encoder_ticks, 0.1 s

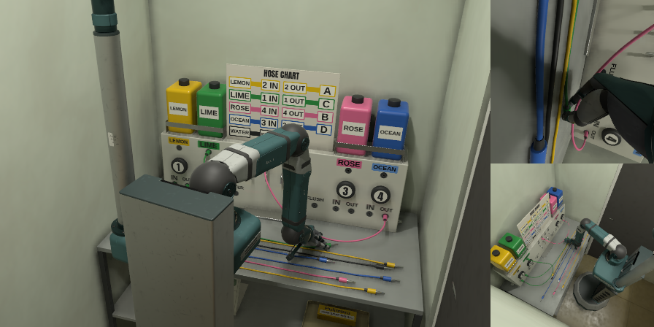R joints 13 83 97 -61 -65, 609 -148 13, 44 -66 -62, 83 55 0, 4, tips 13 33 125, 17 57 126, 7 45 63. Torso joints 820. Base. Camera -812 -524 1072, 80 40 -45, 45 -89 1
2192,2992,3151,1360,1311,4,13,33,125,17,57,126,7,45,63,820,0,0,2048

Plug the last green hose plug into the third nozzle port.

2190,2968,3169,1369,1308,0,17,54,118,20,37,118,7,45,63,820,0,0,2048
